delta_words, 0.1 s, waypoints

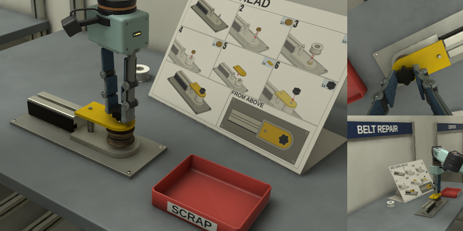R -81 402 738, 1 100 0, -73 0 69, 33. Camera 504, 2 49 87, 100 -5 0

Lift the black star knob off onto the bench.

R right 0 ccw 23 close 33
